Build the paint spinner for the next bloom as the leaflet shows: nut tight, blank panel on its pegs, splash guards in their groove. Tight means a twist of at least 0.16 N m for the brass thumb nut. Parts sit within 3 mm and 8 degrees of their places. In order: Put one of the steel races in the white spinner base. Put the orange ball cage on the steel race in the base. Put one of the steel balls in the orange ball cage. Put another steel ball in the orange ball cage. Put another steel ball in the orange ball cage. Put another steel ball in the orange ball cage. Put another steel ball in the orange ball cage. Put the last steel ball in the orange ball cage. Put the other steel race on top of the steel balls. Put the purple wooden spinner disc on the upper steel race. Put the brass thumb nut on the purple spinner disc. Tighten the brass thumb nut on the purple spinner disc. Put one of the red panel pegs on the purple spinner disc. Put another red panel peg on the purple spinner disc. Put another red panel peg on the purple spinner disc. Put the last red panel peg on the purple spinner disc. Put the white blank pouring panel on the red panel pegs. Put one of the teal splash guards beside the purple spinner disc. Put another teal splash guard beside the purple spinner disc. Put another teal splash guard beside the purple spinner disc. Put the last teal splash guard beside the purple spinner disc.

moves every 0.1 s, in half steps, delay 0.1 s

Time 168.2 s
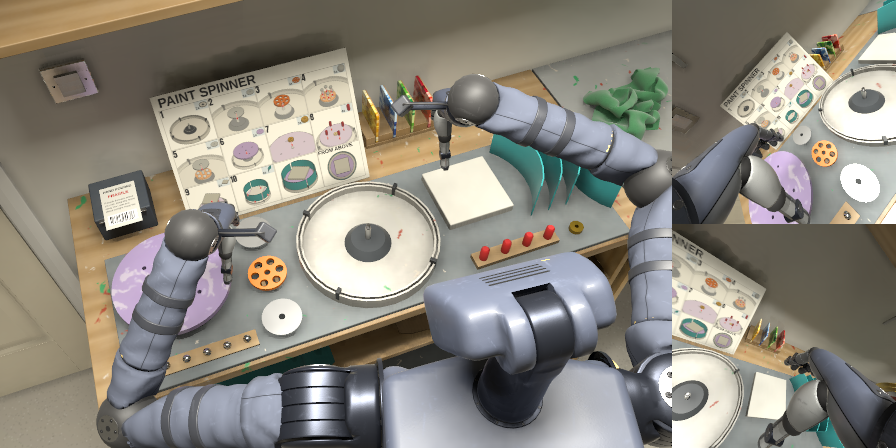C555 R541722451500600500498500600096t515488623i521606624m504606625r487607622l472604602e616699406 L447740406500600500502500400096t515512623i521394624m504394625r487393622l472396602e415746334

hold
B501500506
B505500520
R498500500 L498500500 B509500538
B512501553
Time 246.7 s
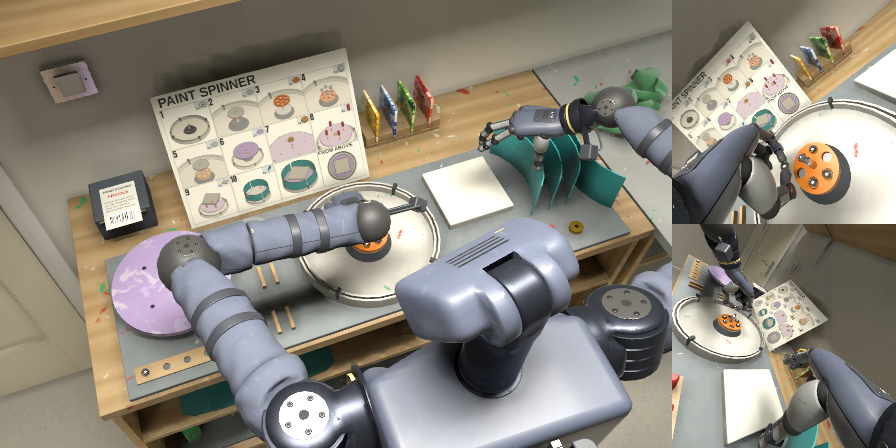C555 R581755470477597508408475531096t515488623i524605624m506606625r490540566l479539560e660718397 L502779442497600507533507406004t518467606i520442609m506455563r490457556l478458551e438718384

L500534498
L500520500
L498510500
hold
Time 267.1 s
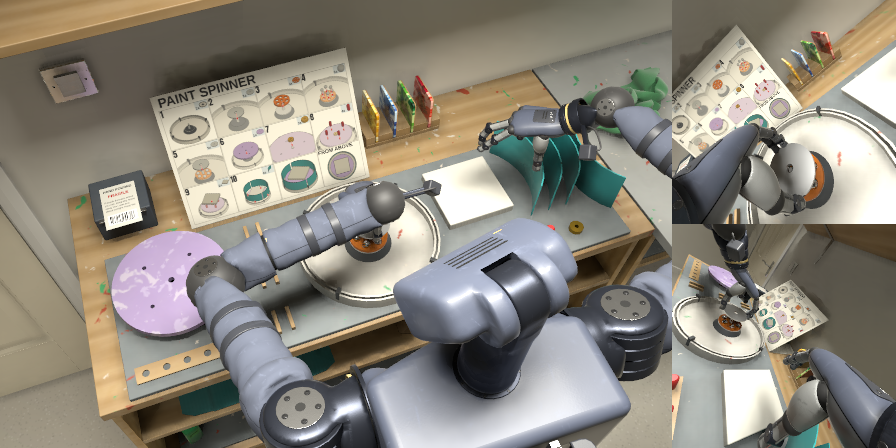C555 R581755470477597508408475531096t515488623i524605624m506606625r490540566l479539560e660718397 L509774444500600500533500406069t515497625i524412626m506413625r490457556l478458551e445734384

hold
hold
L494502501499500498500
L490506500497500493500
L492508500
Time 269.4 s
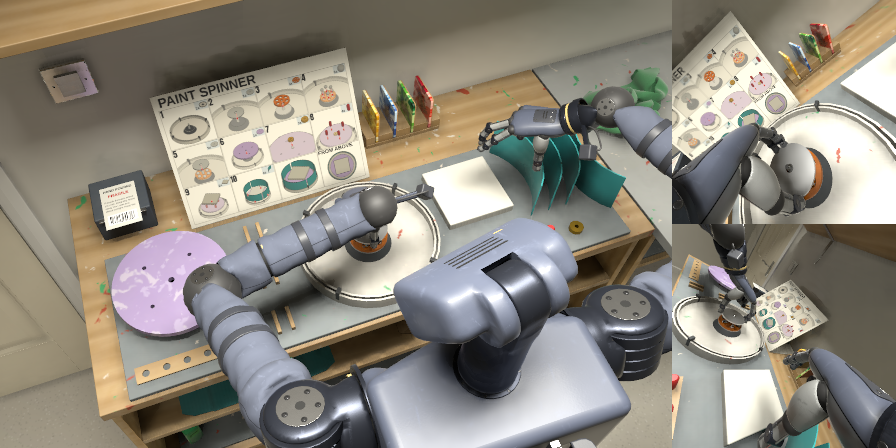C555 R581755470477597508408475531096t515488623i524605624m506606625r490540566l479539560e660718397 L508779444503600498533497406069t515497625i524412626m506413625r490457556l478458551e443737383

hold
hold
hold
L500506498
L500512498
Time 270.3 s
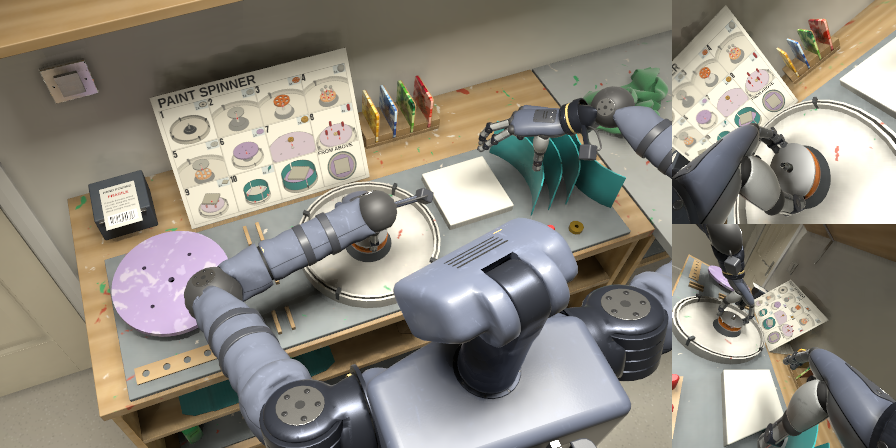C555 R581755470477597508408475531096t515488623i524605624m506606625r490540566l479539560e660718397 L508782444503600498533497406069t515497625i524412626m506413625r490457556l478458551e443739382

hold
hold
hold
Lt500488500i499507500m500505500
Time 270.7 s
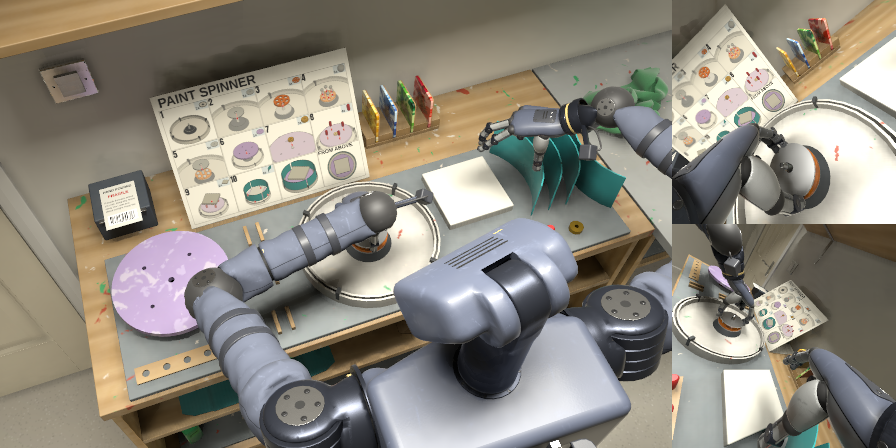C555 R581755470477597508408475531096t515488623i524605624m506606625r490540566l479539560e660718397 L508782444503600498533497406069t515497625i524412626m506413625r490457556l478458551e443739382

Lt500497500i500502500m500502500
Lt500501500i500499500m500499500
Lt500502500i500498500m500498500
Lt500503500i500496500m500496500
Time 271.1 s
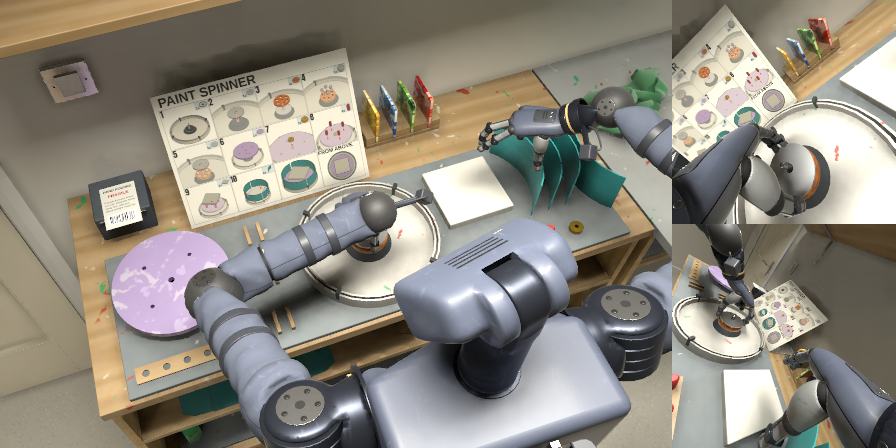C555 R581755470477597508408475531096t515488623i524605624m506606625r490540566l479539560e660718397 L508782444503600498533497406073t515499625i524411625m506412625r490457556l478458551e443739382

Lt500504500i500494500m500494500
Lt500506500i500492500m500491500r500502503l500500503
Lt500503500r500502507l500501504
Lt501502500i497499500m498495500r500501502l500501502
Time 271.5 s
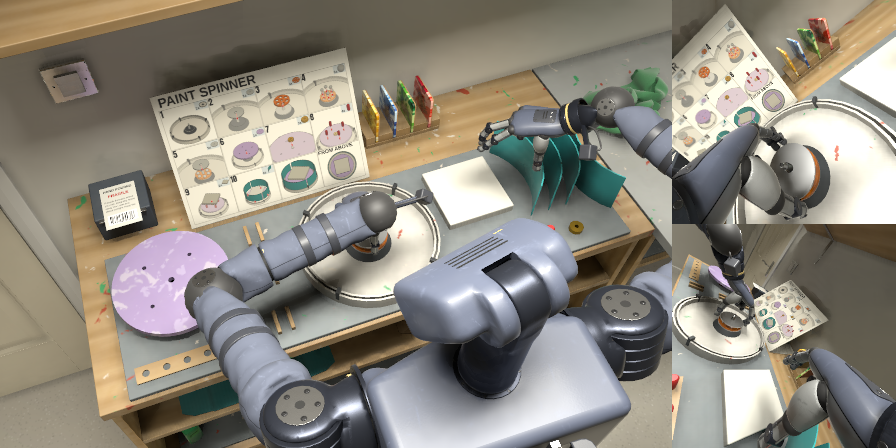C555 R581755470477597508408475531096t515488623i524605624m506606625r490540566l479539560e660718397 L508782444503600498533497406087t515505625i524402626m506403625r490459559l478459553e443739382

Lt501510497i496503501m498492499r500500504l500501502
Lt502513497i497503501m498492499r500500504l501501501
Lt501512497m499492499r499500504
Lt500509497i500499500m500492499r499500504l501501501
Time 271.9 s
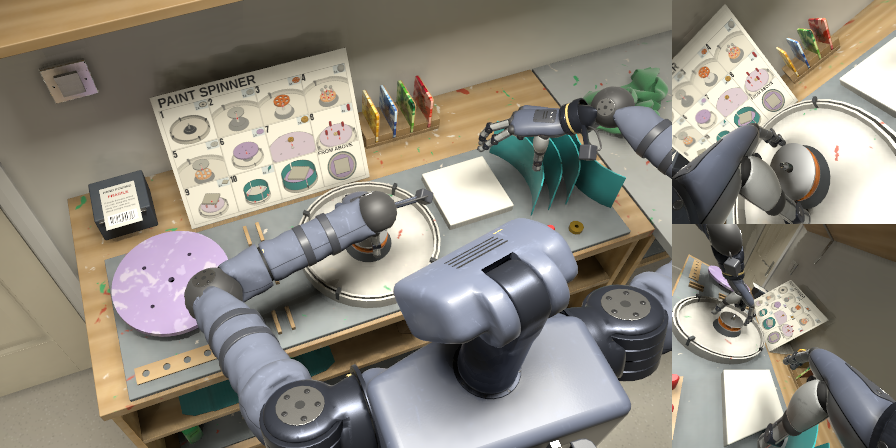C555 R581755470477597508408475531096t515488623i524605624m506606625r490540566l479539560e660718397 L508782444503600498533497406096t516515622i521405626m504395625r490459563l478460555e443739382

Lt499508496i500498499m500492498r499500504l501501501
Lt499506497i500498500m500492498l501501501
Lm500494499r500500504l501501501
Lr500499504l501501501
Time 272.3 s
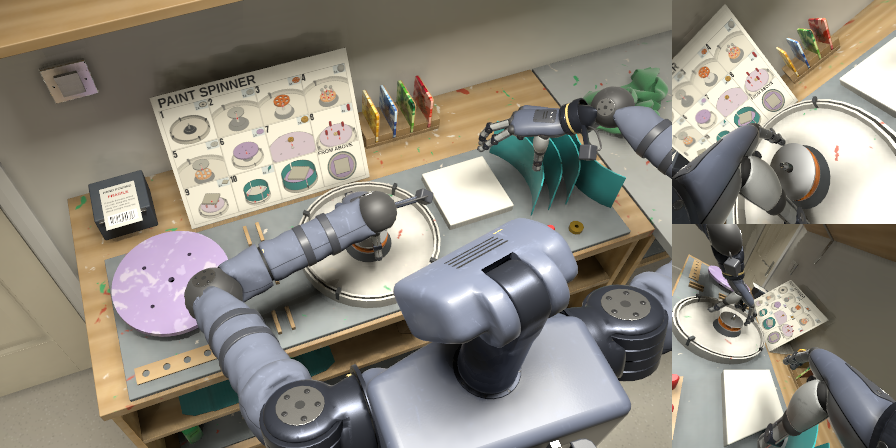C555 R581755470477597508408475531096t515488623i524605624m506606625r490540566l479539560e660718397 L508782444503600498533497406096t516524618i521402626m504386623r489460567l479461557e443739382

Li500498500m500497500r500499504l501501501
Li500496499m500497500r500499504l501501501
Li500495499m500497500r500499504l501501501
Li500495498m500497499r500499504l501501501
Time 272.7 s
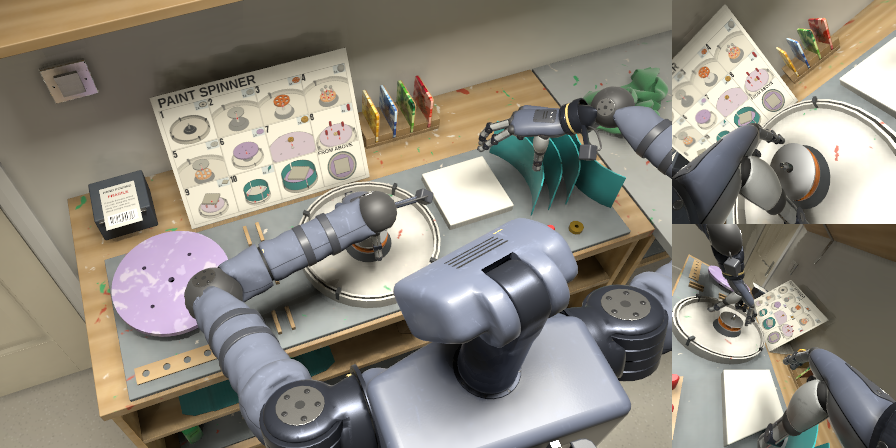C555 R581755470477597508408475531096t515488623i524605624m506606625r490540566l479539560e660718397 L508782444503600498533497406096t516524618i521400626m504381623r489459573l480463558e443739382

L500498498i500494498m500496499r500497508l501502502
R491500496498500500500 L500488498r500497508l501502502
R479500491498504500500 L496472499500500498500r500496508l501502502
R457504484494508499500 L482454496499498498500r499495508l501502502
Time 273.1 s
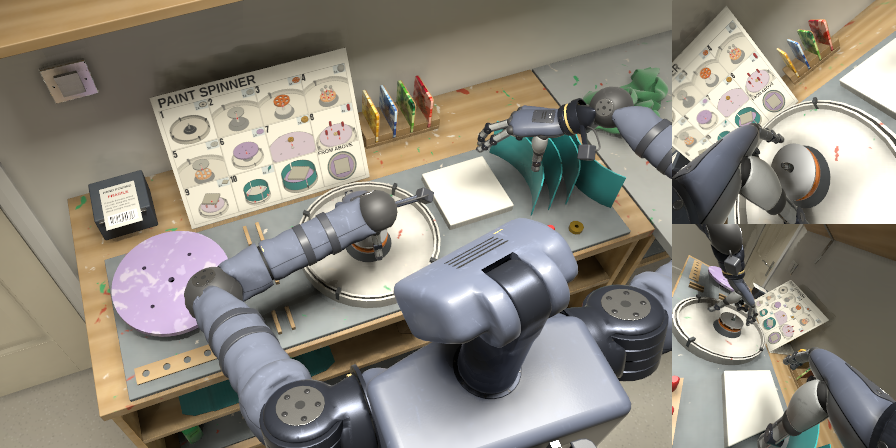C555 R579755469477597507408476532096t515488623i524605624m506606625r490540566l479539560e660718397 L508781444504600498533497406096t516524618i521397625m504377622r489456581l480465560e443739382

R434506474490514498500 L465442492499496498500r499496507e469468491
R411508467488518497500 L436454483499494494500r500497506e444474468
R398508462488520499500 L407476476500490492500r500499505e426488446
R393508459486522499500e463502545 L391492473498488489500r500499504e420498428
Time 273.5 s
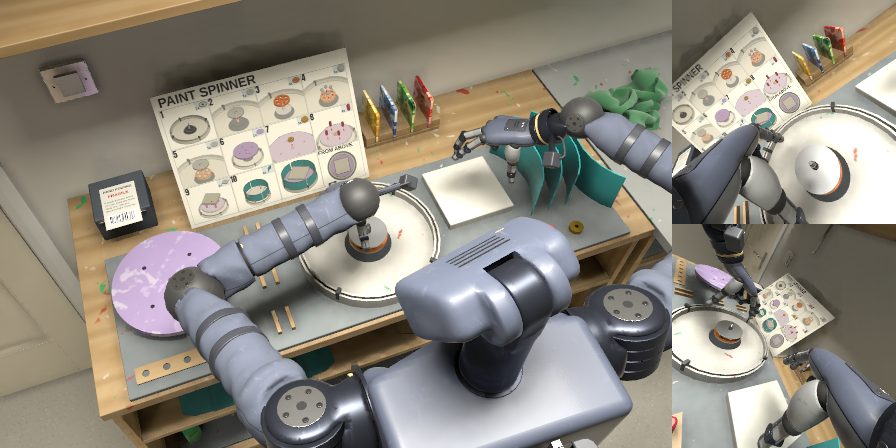C555 R562757462479598502413480545096t515488623i524605624m506606625r490540566l479539560e656719403 L495771441508600498537495407096t516524618i521396625m504377622r489451590l481466562e432734376

R393508459486522499500e453500551 L387498472498488489500r500500504e422498418
R395510459485522501500 L388502470498488489500r500500504e428492413
R396512460485524501500 L390502470498488489500r500500504
R396510461485524503500 L387500472498488489500r500499504
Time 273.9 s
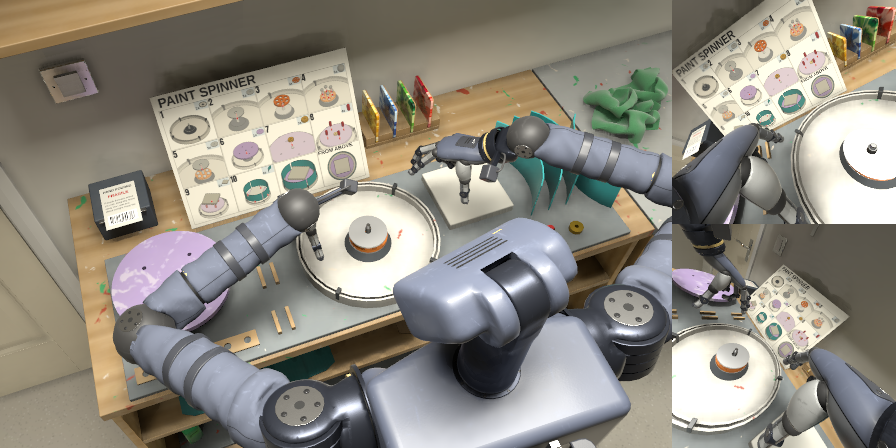C555 R539760453479598495421486560096t515488623i524605624m506606625r490540566l479539560e644720414 L472770434516599498545491411096t516524618i521396625m504377622r488451596l481466562e417732357

R395510459485524503500 L388502470498486489500r500499504
R395510459485524503500 L388502470500486490500r500499504
R395510459487524503500 L388502470500488490500r500499504
R396510460487524505500e401518539 L387500472500488490500r500499504
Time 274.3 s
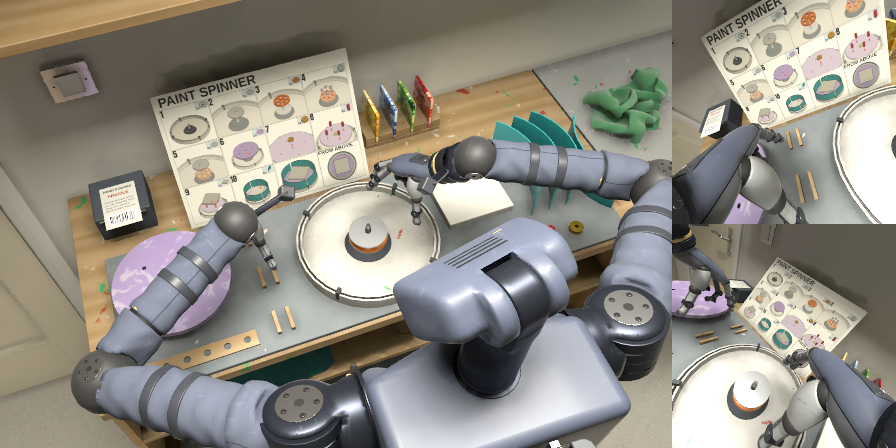C555 R519761445477597489432492573096t515488623i524605624m506606625r490540566l479539560e630723423 L451771429523597500551488415096t516524618i521396625m504377622r488450600l481466562e409730342

R396510460487524505500 L387500472500486490500r500498504
R396510461487524505500 L388502470502486490500r500498504
R396510460487524505500 L388502470502486490500r500498504
R397512458488524507500 L388502470500486490500r500498504
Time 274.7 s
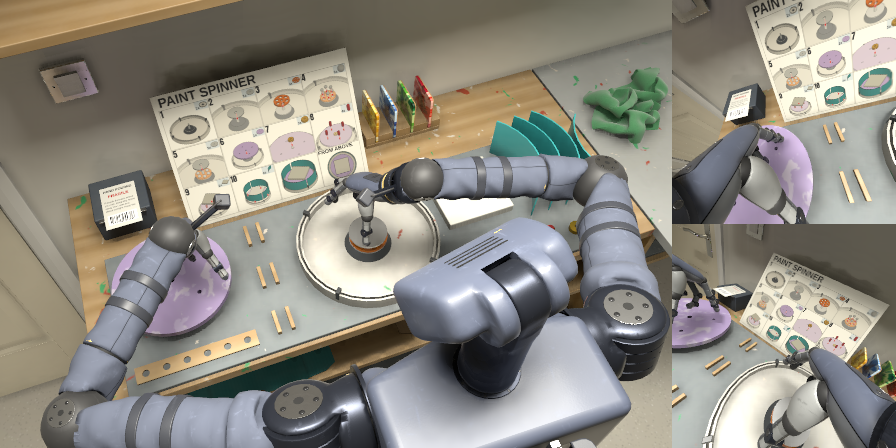C555 R494764435470594483448499585096t515488623i524605624m506606625r490540566l479539560e602730430 L424771422531595504559483421096t516524618i521396625m504377622r488448606l481466562e404725322

R397514458488524507500e389520499 L390500470502486490500r500498504e495472452
R398516460488526507500e389518491 L390500470502486490500r500498504
R398516460490526508500e390520481 L388500470502488490500r500498504
R399518458489524510500e394524471 L394504471502488490500r500498504
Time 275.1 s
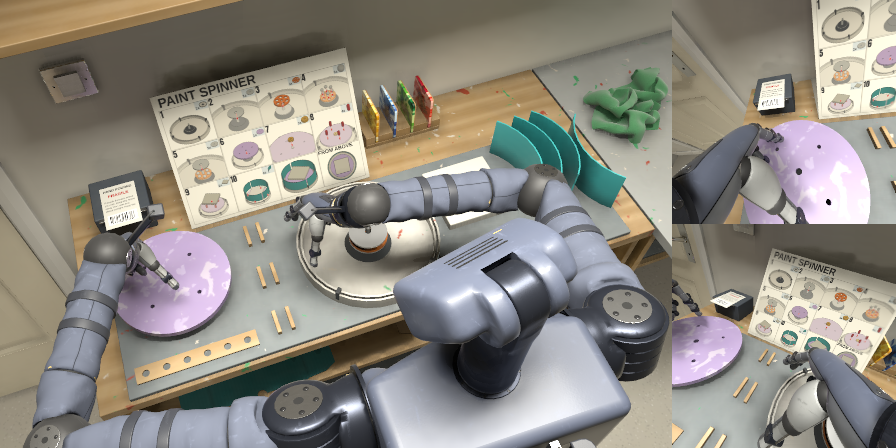C555 R471767427462591481464504593096t515488623i524605624m506606625r490540566l479539560e578734428 L400771416538592508565479427096t516524618i521396625m504377622r488445611l481466562e403720313

R401518459489524510500e398522464 L403506473502488492500r500497504
R410522463490522508500e409504467 L425518478501490494500r500497504
R421526467492520508500e422482474 L448530486501492496500r500496503
R443534479496514507500e445480481 L473532494r499496503
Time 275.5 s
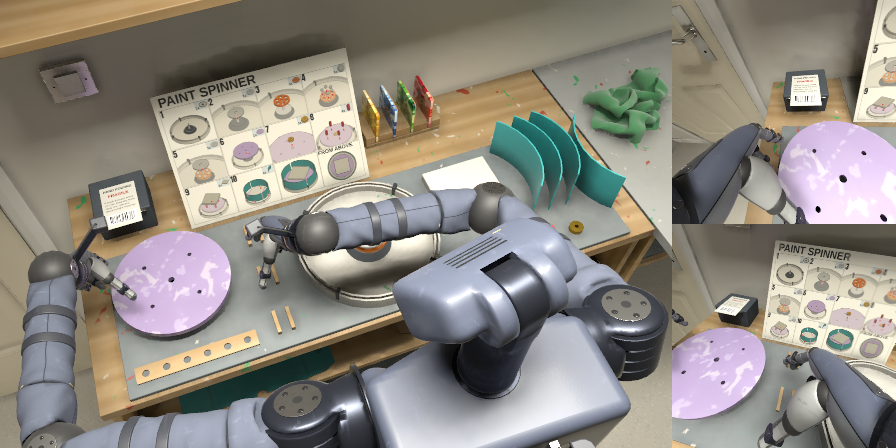C555 R451772418453587482479510597096t515488623i524605624m506606625r490540566l479539560e558735421 L384775411542590512569477432096t516524618i521396625m504377622r488441616l481466562e403720311

R468544486497508505500e469500485 L492526498r499496503
R487540495e486512489 L502514500r500497503
R499530498500502500500 L504506501r500497503
R502516500 Lr500497502
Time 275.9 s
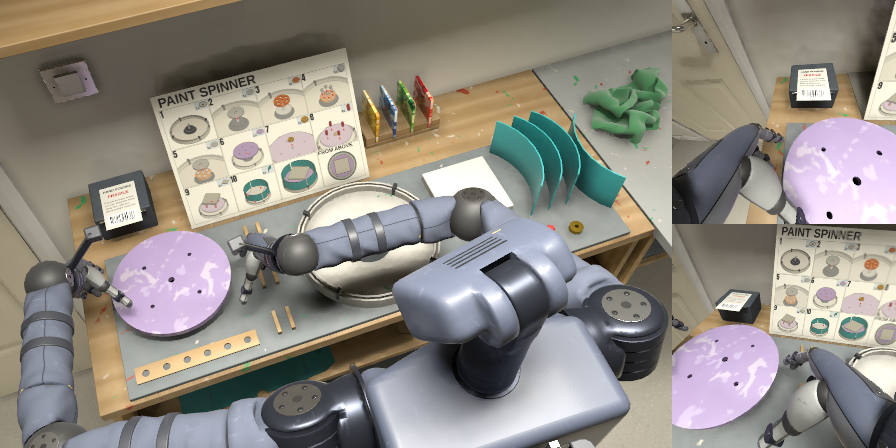C555 R446780417451585482483510598096t515488623i524605624m506606625r490540566l479539560e553736418 L383779411542590512569477432096t516524618i521396625m504377622r488436620l481466562e403721311

hold
R500502500
L500500500
hold
hold
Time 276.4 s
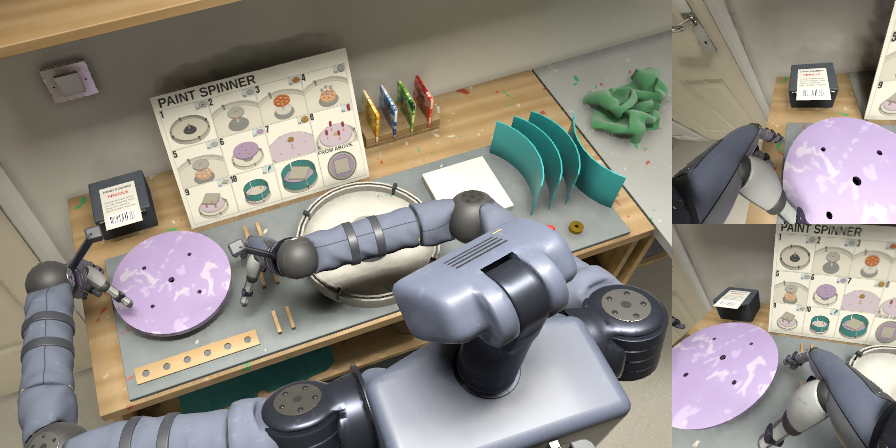C555 R446781417451585483483510598096t515488623i524605624m506606625r490540566l479539560e553736418 L382779411542590512570477432096t516524618i521396625m504377622r488434621l481466562e403721311

Rt500497499i497500500m498507499r501495499l502497500
Rt501488495m498515496
Rm499515496r500495499l502497500
Rm500513496r500496501l501498502
Rm500509497
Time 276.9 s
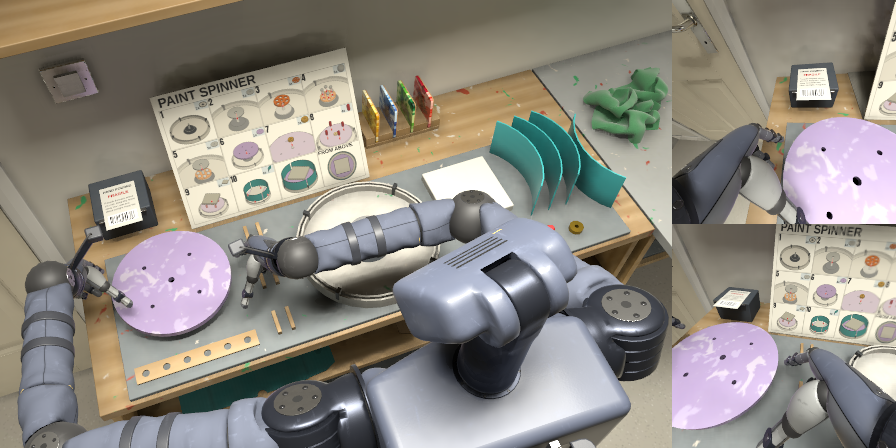C555 R446781417451585483483510598096t516479620i521606624m504619622r491535566l480536560e553736418 L382779411542590512569477432096t516524618i521396625m504377622r488434621l481466562e403721311

Rm500507498l501499502
Rm500506498
hold
hold
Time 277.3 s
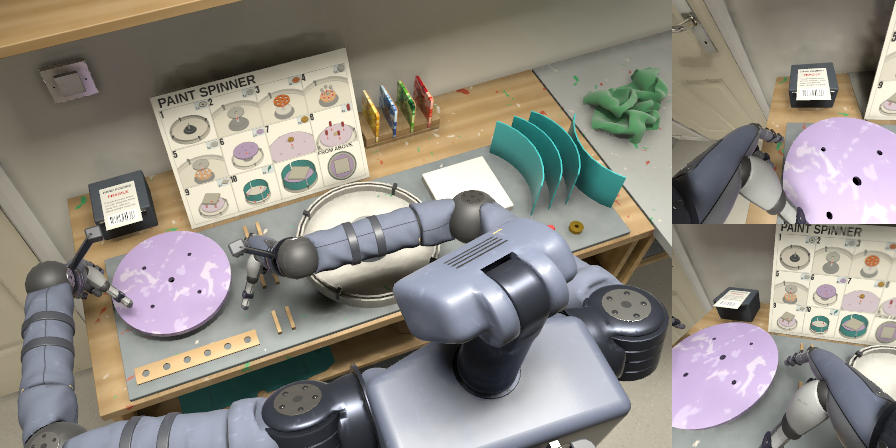C555 R446781417451585483483510598096t516476618i521605624m504631619r491533567l480534562e553736418 L383779411542590512569477432096t516524618i521396625m504377622r488434621l481466562e403721311

R500508498 L503508497
R499518496 L503520495
R497526495 L505528497
R497528497 L506528499
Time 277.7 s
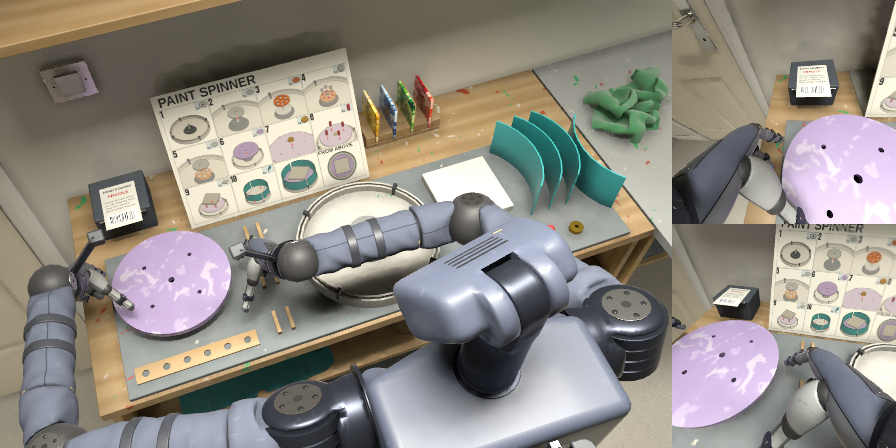C555 R446784416451585483483510598096t516476618i521605624m504631619r491533567l480534562e553738417 L383782410542590512569477432096t516524618i521396625m504377622r488434621l481466562e403722311

R495526497 L508522502
R493516496 L510516500
R489508495 L512508501
R487504495 L514502501
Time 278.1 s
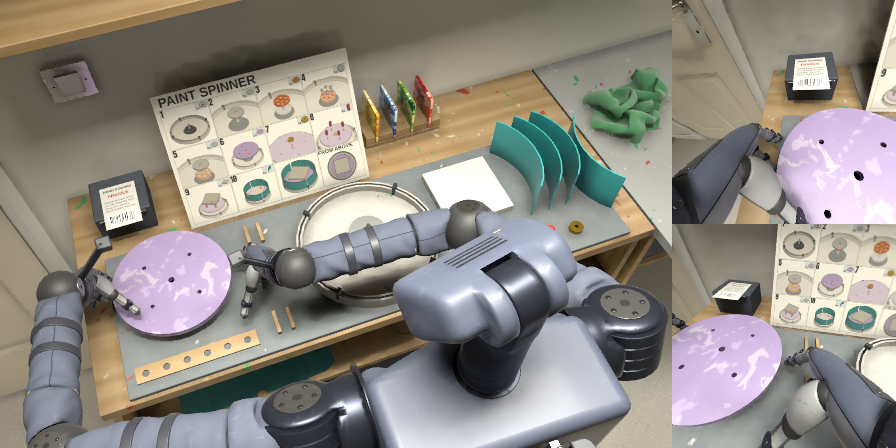C555 R445788415451585483483510598096t516476618i521605624m504631619r491533567l480534562e552740416 L385786410542590512569477432096t516524618i521396625m504377622r488434621l481466562e404722311

R487502495 L516500502
R489500495 L516500502
R489498495i501500500 L516500502i501498499r500501501
R489500495i504500500 L516500504i502499500r500503501
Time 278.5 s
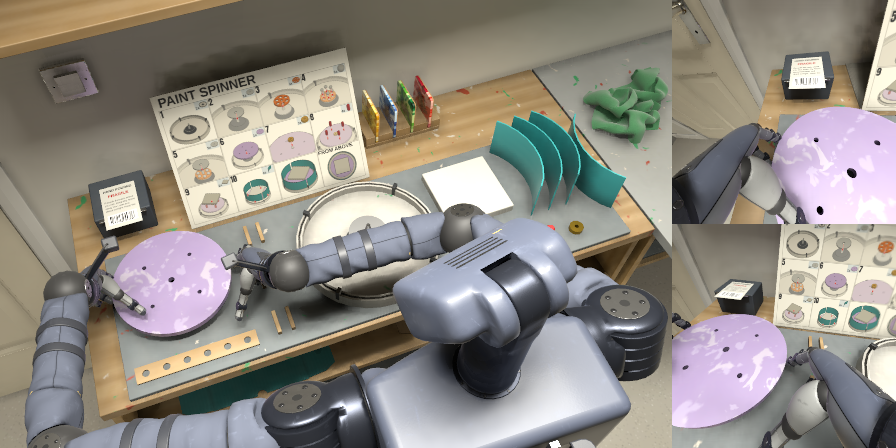C555 R442788415451586483484510598096t516476618i518607624m504631619r491533567l480534562e549740414 L387786410541590512570477432096t516524618i520393624m504377622r487433622l481466562e404722311

R491500496i507499501 L514502503i504500500r501505500
Ri508497502 Li505499500r502507499
Ri508493503 Li506500500r503509498
Li506500500r503509497
